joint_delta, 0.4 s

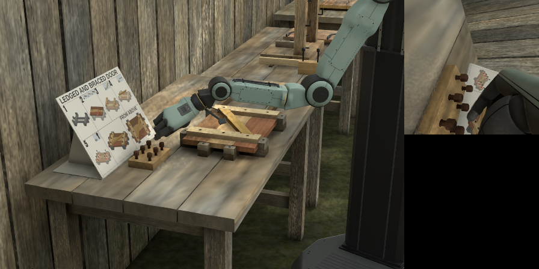R joints 42 23 78 -3 -43 -56, 605 -515 84, 1 -72 -69, 100 -2 3, 14, tips 19 33 149, 20 79 150, 7 52 89, -13 48 80. Torso joints 670. Base. Camera 2073 911 870, -71 -60 -36, -64 77 -1

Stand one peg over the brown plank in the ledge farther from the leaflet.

R501501495508505491499t500501500i500501499m500500500r500501500 B500500500
